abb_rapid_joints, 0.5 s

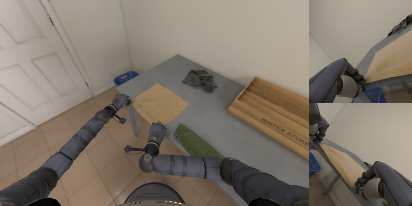R joints 27 13 -86 101 -47 -100 93, 453 -11 12, 60 -16 -79, 76 -20 62, 0, tips 15 37 126, 22 51 126, 4 51 127, -13 47 122, -27 49 109. L joints 18 30 -32 84 38 -11 -3, 642 167 11, 56 -26 -79, -71 33 -62, 0, tips 15 -37 125, 20 -51 126, 4 -48 126, -12 -47 122, -28 -49 110. Torso joints 709. Base. Head 0 50. Camera 127 0 616, 64 0 -77, 0 -100 0
T_ROB_R: MoveAbsJ [27.0,13.4,-85.9,100.9,-47.1,-99.7,93.0], vmax, fine, tool0;
T_ROB_R: g_MoveTo 0.0;
T_ROB_R: Set_thumb [14.9,37.4,125.5];
T_ROB_R: Set_index [21.6,51.0,125.9];
T_ROB_R: Set_middle [3.5,51.5,126.5];
T_ROB_R: Set_ring [-12.8,46.7,121.9];
T_ROB_R: Set_little [-27.2,48.5,109.4];
T_ROB_L: MoveAbsJ [18.4,29.8,-32.1,84.1,37.6,-11.1,-3.2], vmax, fine, tool0;
T_ROB_L: g_MoveTo 0.0;
T_ROB_L: Set_thumb [14.6,-36.9,125.2];
T_ROB_L: Set_index [20.3,-51.0,125.8];
T_ROB_L: Set_middle [4.2,-47.8,125.7];
T_ROB_L: Set_ring [-12.4,-47.1,121.9];
T_ROB_L: Set_little [-28.1,-49.0,109.6];
Set_torso [708.7];
Set_base [0.0,0.0,0.0];
Set_head [0.1,50.0];

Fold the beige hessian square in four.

T_ROB_R: MoveAbsJ [27.2,13.6,-85.5,101.9,-46.6,-100.0,92.1], vmax, fine, tool0;
T_ROB_R: Set_thumb [17.1,61.5,115.7];
T_ROB_R: Set_index [19.7,36.6,120.1];
T_ROB_R: Set_middle [4.5,42.3,122.6];
T_ROB_R: Set_ring [-12.8,46.6,122.0];
T_ROB_R: Set_little [-27.2,49.3,109.4];
T_ROB_L: MoveAbsJ [18.6,29.7,-31.5,84.8,37.4,-12.4,-2.9], vmax, fine, tool0;
T_ROB_L: Set_thumb [16.9,-60.6,116.2];
T_ROB_L: Set_index [19.3,-38.1,121.0];
T_ROB_L: Set_middle [4.8,-42.0,122.8];
T_ROB_L: Set_ring [-12.4,-47.0,121.9];
T_ROB_L: Set_little [-27.6,-49.4,109.6];
